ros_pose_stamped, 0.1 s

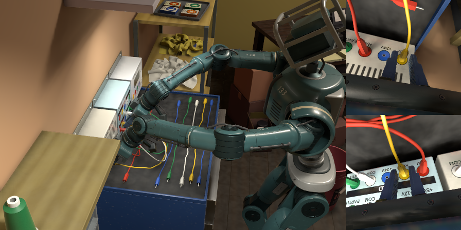R 681 35 76, 60 -2 -80, 2 100 -1, 22. L 679 287 93, 57 -1 -82, -1 100 -1, 23. Base. Camera 319 1377 1082, 11 -81 -57, -99 -15 3
right_pose: {position: {x: 0.6808, y: 0.0349, z: 0.0759}, orientation: {x: 0.006, y: 0.948, z: -0.009, w: 0.318}}
right_gripper: {position: 0.0217}
left_pose: {position: {x: 0.6786, y: 0.2871, z: 0.0929}, orientation: {x: -0.004, y: 0.954, z: -0.004, w: 0.300}}
left_gripper: {position: 0.0227}
base: {forward: 0.0000, left: 0.0000, turn_left: 0.000}

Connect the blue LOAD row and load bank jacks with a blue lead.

right_pose: {position: {x: 0.6655, y: 0.0302, z: 0.0882}, orientation: {x: 0.026, y: 0.948, z: -0.016, w: 0.318}}
left_pose: {position: {x: 0.6697, y: 0.2872, z: 0.1002}, orientation: {x: -0.023, y: 0.953, z: 0.005, w: 0.303}}
